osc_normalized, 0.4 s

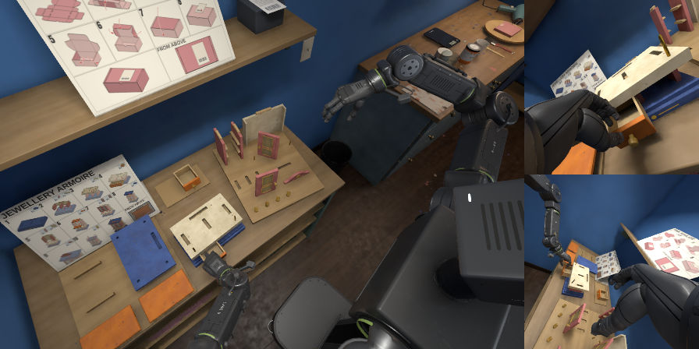R 438 -255 534, 12 18 -98, 55 81 21, 66, tips 12 0 105, 20 79 105, 6 79 105, -8 34 56, -18 33 50. L 507 217 104, 28 -6 -96, -96 -5 -28, 18, tips 12 -23 104, 21 -54 106, 4 -53 105, -8 -34 50, -17 -32 46. Base. Camera 254 294 1069, 34 -41 -85, -73 -68 4

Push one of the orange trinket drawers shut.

[-0.002, 0.001, 0.001, 0.000, 0.000, 0.000, -0.63, 0.000, 0.000, 0.000, 0.000, 0.000, 0.000, 0.000, 0.000, 0.000, 0.000, 0.000, 0.000, 0.000, 0.000, 0.000, -0.159, -0.038, -0.104, -0.155, -0.345, 0.238, -0.62, 0.000, 0.107, -0.001, -0.006, -0.120, 0.001, 0.002, -0.125, -0.001, 0.000, 0.000, 0.014, -0.001, -0.006, 0.013, 0.000, 0.000, 0.000]
